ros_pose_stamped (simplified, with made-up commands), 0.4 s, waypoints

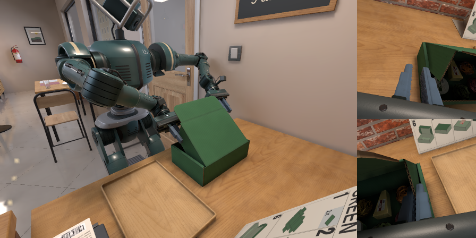R 429 -33 924, 90 -14 -42, -18 -98 -5, 2. L 442 272 955, 81 -30 -51, -32 -95 4, 16. Base. Camera 797 -419 1235, -64 65 -40, 72 69 -2
right_pose: {position: {x: 0.4293, y: -0.0326, z: 0.9243}, orientation: {x: 0.839, y: -0.087, z: 0.537, w: 0.029}}
right_gripper: {position: 0.0021}
left_pose: {position: {x: 0.4424, y: 0.2718, z: 0.9550}, orientation: {x: 0.858, y: -0.129, z: 0.487, w: 0.099}}
left_gripper: {position: 0.0157}
base: {forward: 0.0000, left: 0.0000, turn_left: 0.000}

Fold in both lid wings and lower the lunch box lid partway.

right_pose: {position: {x: 0.4294, y: -0.0326, z: 0.9234}, orientation: {x: 0.841, y: -0.087, z: 0.533, w: 0.029}}
right_gripper: {position: 0.0000}
left_pose: {position: {x: 0.4764, y: 0.2907, z: 0.9622}, orientation: {x: 0.914, y: -0.116, z: 0.382, w: 0.075}}
left_gripper: {position: 0.0001}
